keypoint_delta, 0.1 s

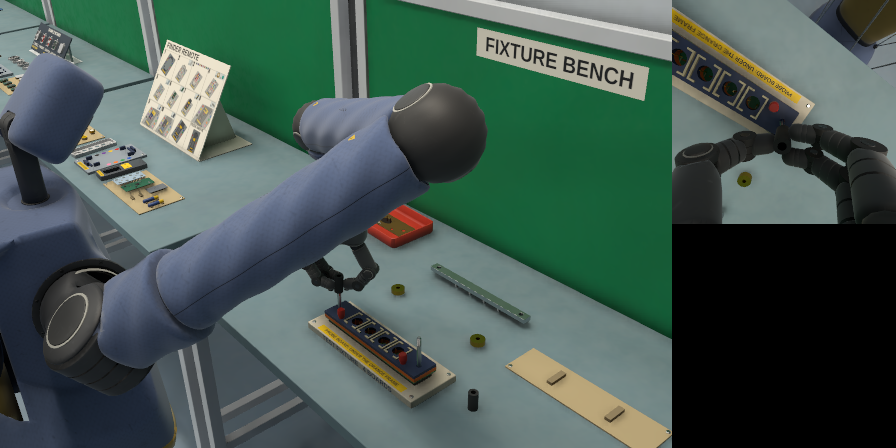R -39 835 1247, -4 100 0, -92 -4 39, 8, tips 0 -19 159, 15 14 160, -15 8 159. Base. Camera 927, -3 49 87, 100 5 0

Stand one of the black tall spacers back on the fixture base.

R500500500494501503508501497t500502499i500495498m500500500 B500500500
